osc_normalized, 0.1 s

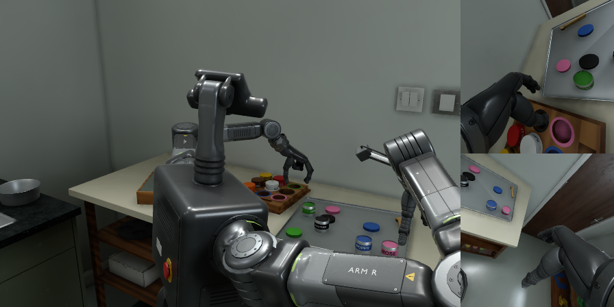R 416 -186 231, 0 0 -100, 94 34 0, 96, tips 15 -12 123, 21 106 124, 4 106 125, -13 107 122, -28 104 102. L 521 488 93, 0 1 -100, -97 24 0, 59, tips 15 -10 125, 23 -83 125, 7 -84 126, -10 -41 63, -22 -40 57. Base. Camera -221 -781 646, 34 89 -29, 93 -36 -1

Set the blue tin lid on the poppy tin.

[0.000, 0.000, 0.000, 0.000, 0.000, 0.000, -1.00, 0.000, 0.000, 0.000, 0.000, 0.000, 0.000, 0.000, 0.000, 0.000, 0.000, 0.000, 0.000, 0.000, 0.000, 0.000, 0.054, -0.135, -0.002, 0.000, 0.000, 0.000, -0.22, 0.000, 0.000, 0.000, 0.000, 0.000, 0.000, 0.000, 0.000, 0.000, 0.000, -0.001, 0.006, 0.000, 0.000, 0.000, 0.000, 0.000, 0.000]
